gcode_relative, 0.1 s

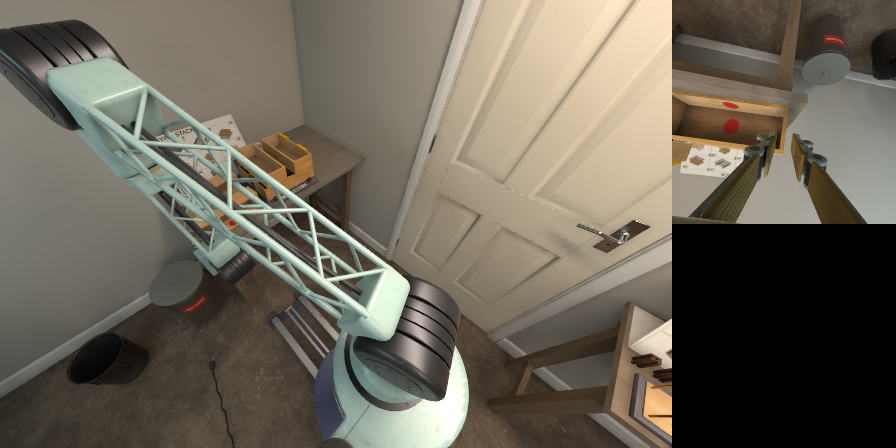R 782 168 96, 90 9 -42, -9 100 0, 29. Base. Camera 36 156 811, 47 -45 -76, -69 -72 0

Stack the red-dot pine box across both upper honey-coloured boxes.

G91 G1 X5.3 Y-0.2 Z-2.5 A0.0 B0.0 C0.2 S29.2
